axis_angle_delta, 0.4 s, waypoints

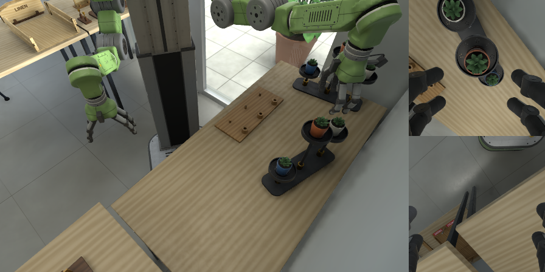R 387 -246 241, 0 0 -100, 0 100 0, 126, tips 18 -74 147, 18 74 147, -18 74 147, -18 -74 147. L 558 430 394, 1 0 -100, 99 -17 1, 73, tips 18 45 147, 18 -44 147, -18 -45 147, -18 45 147. Base. Camera 1015 -47 930, -61 12 -79, 22 97 -2

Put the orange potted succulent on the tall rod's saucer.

right position: 0.0 0.0 0.0; rotation: -0.90 -0.43 0.00 0.1
left position: 0.0 0.0 0.7; rotation: -0.31 0.95 0.10 0.2; gripper: 7.4; thumb: 0.0 0.0 0.0; index: 0.0 0.0 0.0; middle: 0.0 0.0 0.0; ring: 0.0 0.0 0.0
base: 0.0 0.0 0.0
